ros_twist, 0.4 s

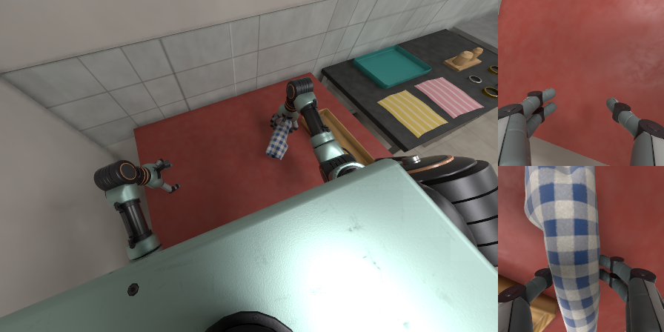R 539 -366 113, 12 4 -99, 72 68 12, 55, tips 0 -41 146, 12 31 147, -12 31 147. L 475 163 127, 30 -29 -91, -95 -17 -26, 74, tips 0 46 146, 12 -45 147, -12 -45 147. Base. Camera 113 -24 743, 42 -17 -89, -38 -93 0

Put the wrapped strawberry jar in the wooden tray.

right_twist: {linear: {x: -0.173, y: -0.210, z: 0.002}, angular: {x: -0.11, y: 0.11, z: 1.07}}
right_gripper: {position: 0.040}
right_thumb: {thumb_x: 0.000, thumb_y: 0.000, thumb_z: 0.000}
right_index: {index_x: 0.000, index_y: 0.000, index_z: 0.000}
right_middle: {middle_x: 0.000, middle_y: 0.000, middle_z: 0.000}
left_twist: {linear: {x: 0.000, y: -0.001, z: 0.000}, angular: {x: 0.00, y: 0.00, z: 0.00}}
left_gripper: {position: 0.075}
left_thumb: {thumb_x: 0.000, thumb_y: 0.000, thumb_z: 0.000}
left_index: {index_x: 0.000, index_y: 0.000, index_z: 0.000}
left_middle: {middle_x: 0.000, middle_y: 0.000, middle_z: 0.000}
cmd_vel: {linear: {x: 0.000, y: 0.000}, angular: {z: 0.000}}
